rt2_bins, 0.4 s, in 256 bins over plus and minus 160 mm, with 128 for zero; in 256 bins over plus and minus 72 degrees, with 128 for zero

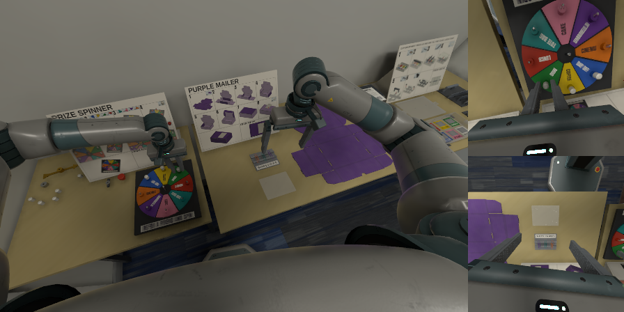R 463 -243 1019, 0 0 -100, 0 100 0, 128. L 536 163 852, 1 0 -100, -6 100 0, 25. Base. Camera 127 -13 1517, 54 -9 -83, -17 -99 0

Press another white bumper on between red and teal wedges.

0 128 128 128 128 128 128 0 128 129 133 128 128 128 198 128 128 128
